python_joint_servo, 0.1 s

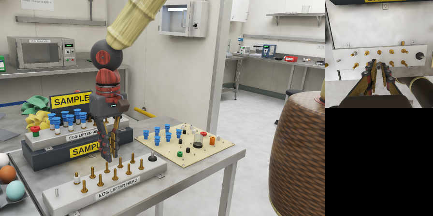R joints -51 40 30 73 -1 38 48, 444 506 966, 0 -2 -100, 7 -100 2, 13. Torso joints 411. Base. Camera -159 793 1319, 75 -59 -31, -60 -80 5
arm.servo_j([-0.888, 0.691, 0.528, 1.274, -0.012, 0.657, 0.832])
arm.gripper.move(0.013)
torso.move(0.411)
base.move(0.000, 0.000, 0.000)

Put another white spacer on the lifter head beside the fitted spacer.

arm.servo_j([-0.946, 0.758, 0.485, 1.189, -0.002, 0.713, 0.882])
arm.gripper.move(0.000)
